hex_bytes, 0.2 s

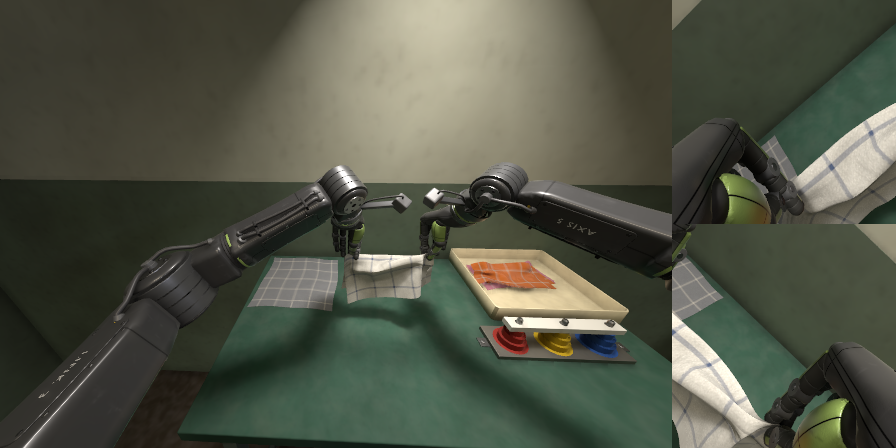R 220 300 459, -7 100 -1, -19 -1 98, 0, tips 15 34 123, 21 48 125, 7 51 125, -13 47 122, -28 49 109. L 45 309 464, 2 100 0, -14 0 -99, 0, tips 10 -53 116, 20 -37 120, 4 -61 125, -13 -47 121, -28 -48 109. Base. Camera 1306, 0 44 90, 100 0 0

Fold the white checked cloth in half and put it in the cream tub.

80C8087FF800800800FFF8008008008008008008008008008008008008008008007FA801800800800800FFF800800800800800800800800800800800800800800800800800800
